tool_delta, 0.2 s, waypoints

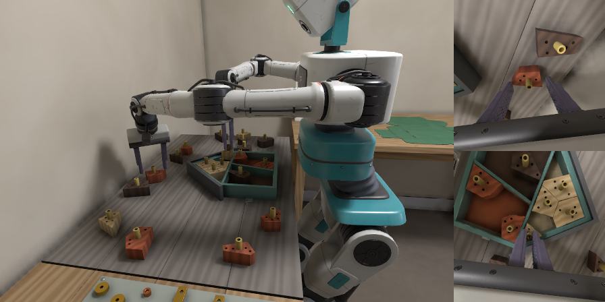R -9 366 935, 1 99 -17, -100 0 -4, 12. L -285 396 830, -12 95 28, -93 0 -38, 72. Base. Camera 452, -2 38 92, 100 4 0

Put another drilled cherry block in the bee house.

R495499521500500500488 L500500502500500501428 B500500500
